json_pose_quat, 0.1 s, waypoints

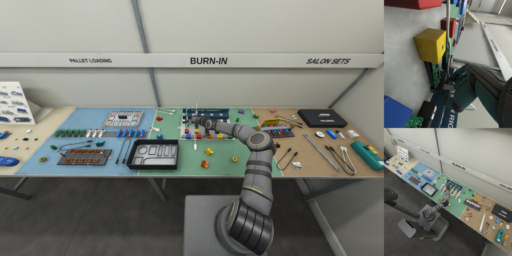R 699 125 36, 79 -10 -61, 21 97 11, 2, tips 8 29 90, 15 49 94, 6 38 53. Base. Head 0 48. Camera 19 159 698, 67 0 -74, 0 -100 0
{"arm": {"position": [0.699, 0.125, 0.036], "rotation": [0.442, 0.119, 0.889, 0.005], "gripper": 0.002, "thumb": [0.008, 0.029, 0.090], "index": [0.015, 0.049, 0.094], "middle": [0.006, 0.038, 0.053]}, "base": [0.000, 0.000, 0.000], "head": [0.000, 0.839]}

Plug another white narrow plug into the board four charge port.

{"arm": {"position": [0.701, 0.126, 0.044], "rotation": [0.443, 0.112, 0.889, 0.007], "gripper": 0.005, "thumb": [0.008, 0.027, 0.089], "index": [0.014, 0.052, 0.094], "middle": [0.006, 0.037, 0.053]}, "head": [-0.008, 0.842]}
